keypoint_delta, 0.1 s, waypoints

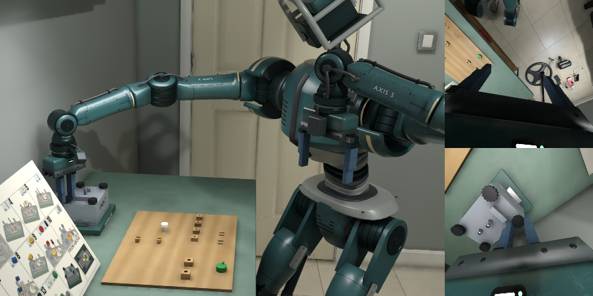R -409 573 1353, -1 100 1, -52 1 -85, 22. L 219 357 1026, 0 100 0, 60 0 -80, 110. Base. Camera 671, 1 30 95, 100 -3 0

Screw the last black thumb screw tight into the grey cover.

R499500500494500498507500504 L499501500 B500500500
